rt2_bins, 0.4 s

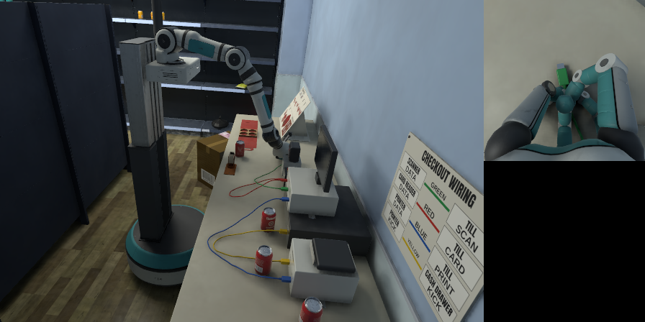R 713 4 4, 47 48 -74, 1 -84 -54, 15, tips 0 16 121, 19 -10 106, 7 6 134, 13 -18 88, -6 -3 133. Base. Camera 533 -1520 760, -5 88 -46, 100 8 5

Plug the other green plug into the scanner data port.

0 128 129 130 129 129 128 236 128 128 128 128 128 128 128 128 128 128 128 128 128 128 127 128 128 128
